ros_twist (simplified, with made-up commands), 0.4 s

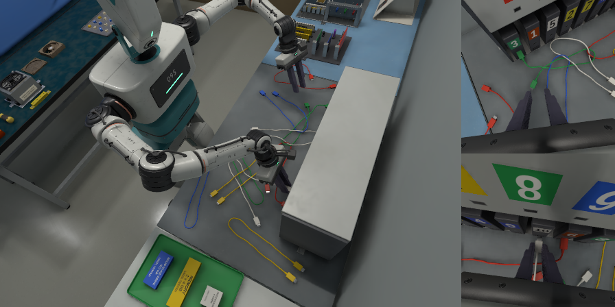R 603 -90 60, 38 0 -92, 0 -100 0, 16. L 488 342 103, 36 -15 -92, -37 -93 0, 30. Base. Camera 712 -481 968, -33 41 -85, 88 46 -13

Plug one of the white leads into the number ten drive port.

right_twist: {linear: {x: 0.001, y: -0.001, z: -0.001}, angular: {x: 0.00, y: 0.00, z: 0.00}}
right_gripper: {position: 0.000}
left_twist: {linear: {x: -0.172, y: 0.023, z: 0.015}, angular: {x: 0.05, y: 0.07, z: -0.54}}
left_gripper: {position: 0.030}
cmd_vel: {linear: {x: 0.000, y: 0.000}, angular: {z: 0.000}}
